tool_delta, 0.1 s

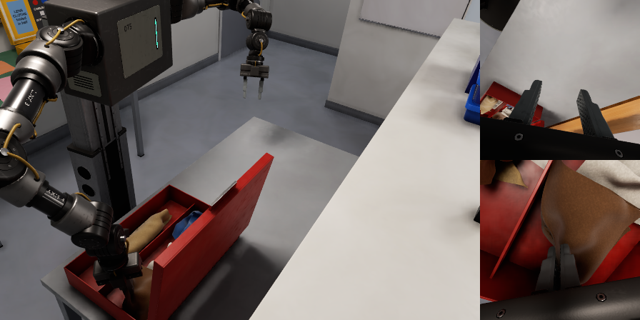R -241 895 582, 14 99 4, 97 -14 22, 4. L 95 680 1334, -2 91 -40, 100 1 -2, 49. Base. Camera 941, 4 60 80, 100 -7 0

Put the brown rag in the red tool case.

R500496510508500499497 L500500500 B500500500
